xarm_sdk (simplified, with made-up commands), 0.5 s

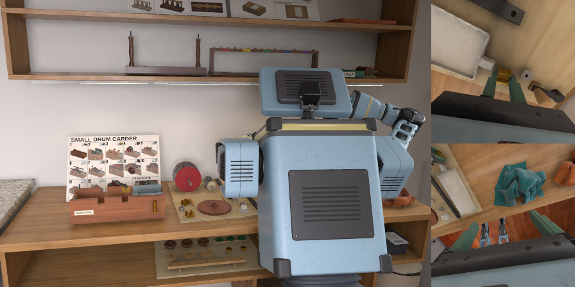R 381 -204 280, 0 0 -100, 0 -100 0, 110. L 608 16 29, 0 1 -100, 96 29 0, 25. Base. Camera -1065 449 654, 96 -11 -24, -11 -99 2
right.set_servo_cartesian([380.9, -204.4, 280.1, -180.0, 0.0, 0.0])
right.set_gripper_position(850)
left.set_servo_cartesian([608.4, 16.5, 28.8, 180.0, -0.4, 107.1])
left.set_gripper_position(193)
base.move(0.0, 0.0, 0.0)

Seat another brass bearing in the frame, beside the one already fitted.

right.set_servo_cartesian([380.8, -204.5, 280.3, -180.0, 0.0, 0.0])
left.set_servo_cartesian([607.5, 81.5, 103.6, 179.8, -0.4, 104.8])
left.set_gripper_position(0)
base.move(-0.1, 0.2, 0.0)
